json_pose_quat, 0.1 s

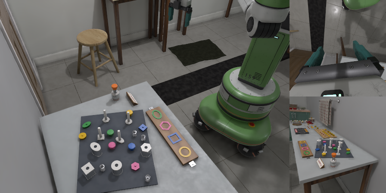R 370 -400 252, 0 0 -100, 0 100 0, 94. Base. Camera 1365 188 802, -55 -45 -70, -64 77 1
{"arm": {"position": [0.370, -0.400, 0.252], "rotation": [0.001, 0.000, 1.000, 0.000], "gripper": 0.094}, "base": [0.000, 0.000, 0.000]}

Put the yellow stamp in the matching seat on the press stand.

{"arm": {"position": [0.371, -0.400, 0.251], "rotation": [0.000, 0.000, 1.000, 0.000]}, "base": [0.030, -0.012, -0.001]}
